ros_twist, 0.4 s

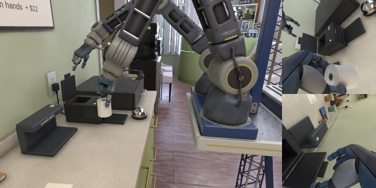R 839 -119 258, 43 -3 -90, 17 98 4, 39, tips 13 4 105, 13 75 106, 5 36 62, -8 34 55. L 623 143 193, 20 14 -97, -57 82 0, 29, tips 14 -10 105, 12 -66 105, 5 -38 53, -9 -36 47. Camera 396 775 448, 14 -94 -33, -99 -15 0

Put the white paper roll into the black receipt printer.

right_twist: {linear: {x: -0.146, y: -0.170, z: 0.021}, angular: {x: 0.19, y: 0.05, z: -0.66}}
right_gripper: {position: 0.039}
right_thumb: {thumb_x: 0.000, thumb_y: 0.000, thumb_z: 0.000}
right_index: {index_x: 0.000, index_y: 0.000, index_z: 0.000}
right_middle: {middle_x: 0.000, middle_y: 0.000, middle_z: 0.000}
right_ring: {ring_x: 0.000, ring_y: 0.000, ring_z: 0.000}
left_twist: {linear: {x: 0.100, y: -0.120, z: 0.005}, angular: {x: 0.00, y: 0.00, z: 0.10}}
left_gripper: {position: 0.015}
left_thumb: {thumb_x: 0.000, thumb_y: 0.000, thumb_z: 0.000}
left_index: {index_x: 0.000, index_y: 0.000, index_z: 0.000}
left_middle: {middle_x: 0.000, middle_y: 0.000, middle_z: 0.000}
left_ring: {ring_x: 0.000, ring_y: 0.000, ring_z: 0.000}
